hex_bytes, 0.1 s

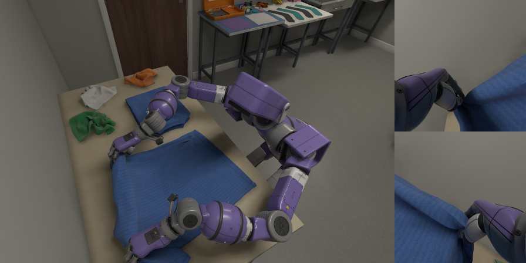R -306 770 553, -37 91 -21, -79 -42 -44, 0, tips 10 47 120, 18 60 126, 4 64 127, -12 52 120. L -175 769 203, -37 91 -20, 79 42 44, 0, tips 11 -49 121, 19 -58 125, 3 -57 126, -12 -51 122. Base. Camera 1697, 1 73 69, 100 -2 0

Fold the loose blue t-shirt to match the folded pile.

800800800800800800FFF800800800800800800800800800800800800800800800800800800FFF800800800800800800800800800800800800838800802
